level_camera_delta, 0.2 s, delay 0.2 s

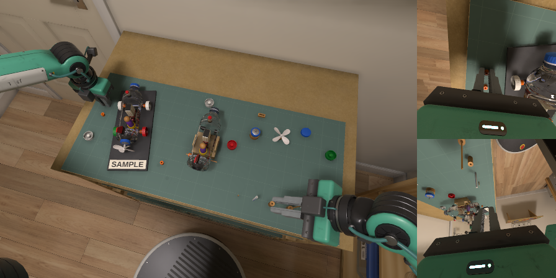R 141 533 57, -66 73 19, -27 0 -96, 12. L -369 677 413, 1 100 0, 97 -1 -26, 11. Base. Camera 700, -2 93 38, 100 3 0

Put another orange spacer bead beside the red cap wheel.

R500500500 L502494500500500500489 B500500500
